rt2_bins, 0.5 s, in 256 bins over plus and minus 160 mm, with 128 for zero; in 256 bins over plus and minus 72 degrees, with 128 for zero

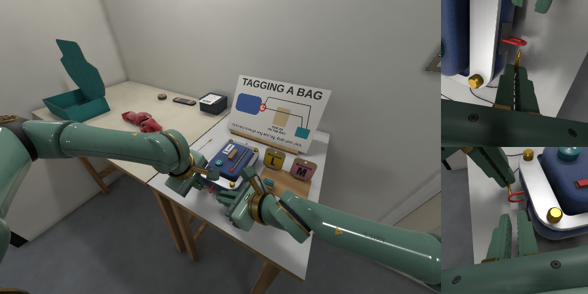R 461 136 39, 26 79 -55, 96 -23 13, 9. L 476 221 32, 37 -7 -93, -91 18 -37, 4. Base. Head 23 39. Camera 206 34 447, 71 31 -63, 40 -92 0

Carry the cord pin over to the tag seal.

0 132 139 119 128 128 125 233 130 122 128 129 128 124 255 128 128 128 128 128
